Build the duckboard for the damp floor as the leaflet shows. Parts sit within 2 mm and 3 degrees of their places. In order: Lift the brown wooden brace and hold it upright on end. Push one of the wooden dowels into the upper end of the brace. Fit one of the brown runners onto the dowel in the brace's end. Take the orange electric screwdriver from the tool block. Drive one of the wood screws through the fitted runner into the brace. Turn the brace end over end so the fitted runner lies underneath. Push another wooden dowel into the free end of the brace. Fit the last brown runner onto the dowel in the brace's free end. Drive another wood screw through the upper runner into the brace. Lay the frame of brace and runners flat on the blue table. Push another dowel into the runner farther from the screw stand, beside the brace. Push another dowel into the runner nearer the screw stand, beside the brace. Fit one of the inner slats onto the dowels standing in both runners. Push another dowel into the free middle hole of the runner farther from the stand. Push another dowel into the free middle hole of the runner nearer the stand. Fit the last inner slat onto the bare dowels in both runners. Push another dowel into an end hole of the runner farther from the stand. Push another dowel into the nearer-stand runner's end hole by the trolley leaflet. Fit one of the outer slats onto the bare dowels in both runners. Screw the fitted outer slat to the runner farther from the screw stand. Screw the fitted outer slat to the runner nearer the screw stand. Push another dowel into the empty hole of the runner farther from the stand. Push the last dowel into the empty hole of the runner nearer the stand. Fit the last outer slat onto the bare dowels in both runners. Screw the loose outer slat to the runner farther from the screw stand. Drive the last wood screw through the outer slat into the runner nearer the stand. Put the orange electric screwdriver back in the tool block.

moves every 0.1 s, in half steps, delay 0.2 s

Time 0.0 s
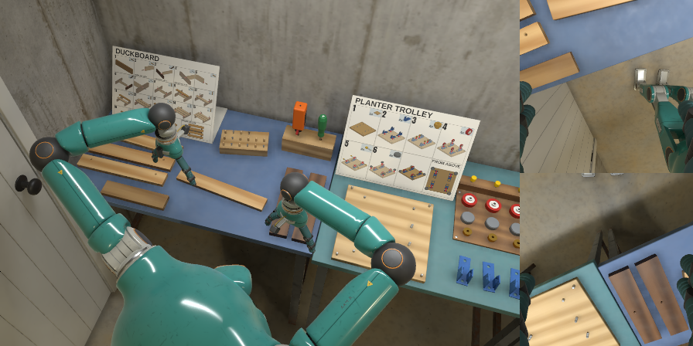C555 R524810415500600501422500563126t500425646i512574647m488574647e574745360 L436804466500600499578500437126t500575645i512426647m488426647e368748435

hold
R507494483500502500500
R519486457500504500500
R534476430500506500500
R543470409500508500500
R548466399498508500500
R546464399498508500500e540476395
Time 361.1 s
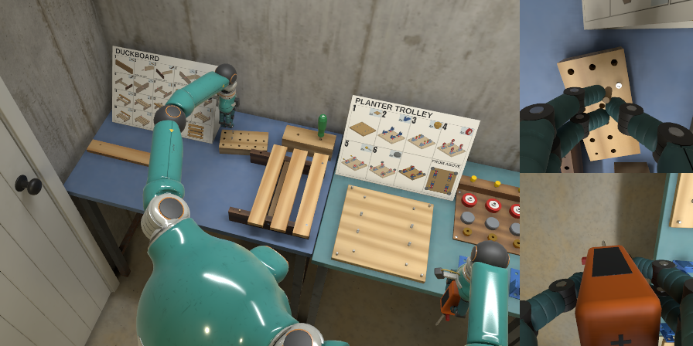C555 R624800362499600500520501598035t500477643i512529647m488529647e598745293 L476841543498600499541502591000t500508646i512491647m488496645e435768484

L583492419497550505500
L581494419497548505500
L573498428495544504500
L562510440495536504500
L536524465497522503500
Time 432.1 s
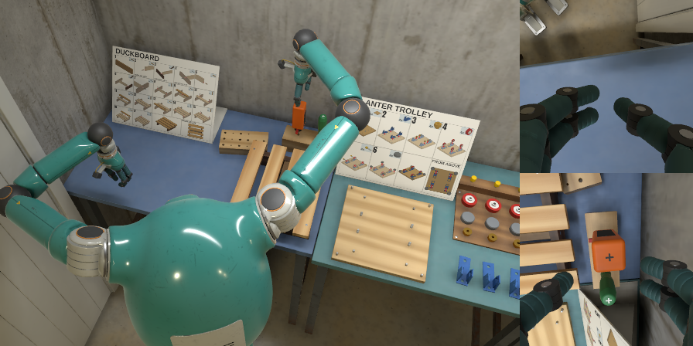C555 R535800542501600506529494595060t500461645i512538647m488539647e563748471 L383838480500600501411499545013t500515646i512486647m488486647e332787425

hold
E492500
E470500
E437500
E403500
E378500
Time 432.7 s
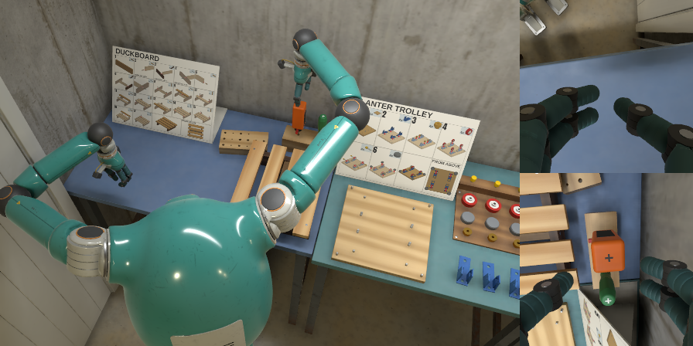C555 R535800543501600506529494595060t500461645i512538647m488539647e563748471 L383838480500600501411499545013t500515646i512486647m488486647e332787425

E368500
E373500
E394500
E427500
hold
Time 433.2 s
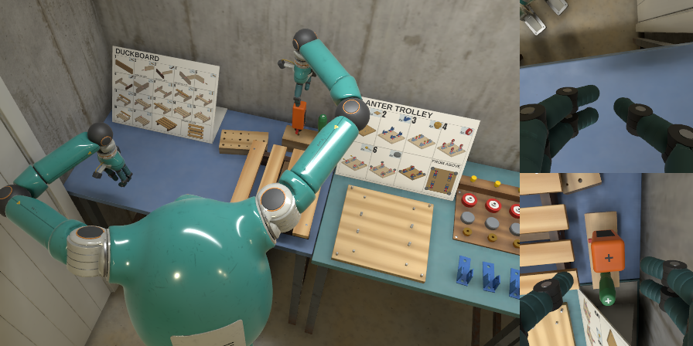C555 R535800543501600506529494595060t500461645i512538647m488539647e563748471 L383838480500600501411499545013t500515646i512486647m488486647e332787425

hold
hold
hold
hold
hold
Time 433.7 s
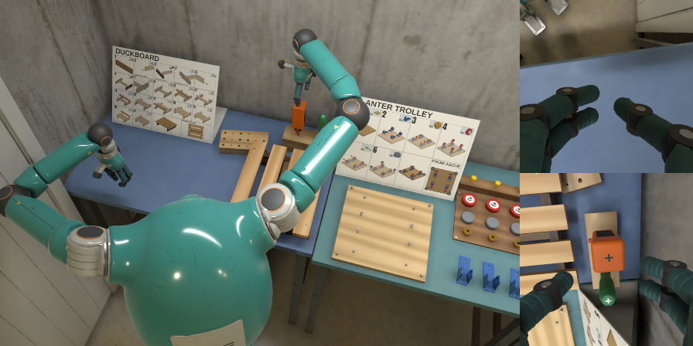C555 R535800543501600506529494595060t500461645i512538647m488539647e563748471 L383838480500600501411499545013t500515646i512486647m488486647e332787425

hold
hold
hold
hold
hold
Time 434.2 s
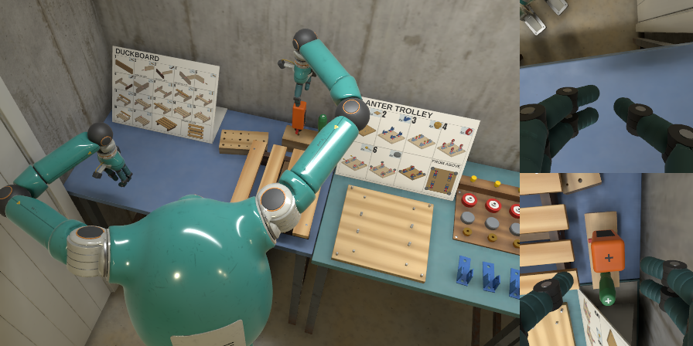C555 R535800543501600506529494595060t500461645i512538647m488539647e563748471 L383838480500600501411499545013t500515646i512486647m488486647e332787425

hold
hold
hold
hold
hold
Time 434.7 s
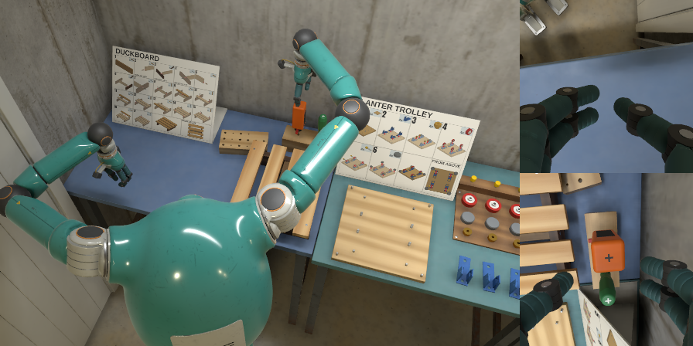C555 R535800543501600506529494595060t500461645i512538647m488539647e563748471 L383838480500600501411499545013t500515646i512486647m488486647e332787425

done
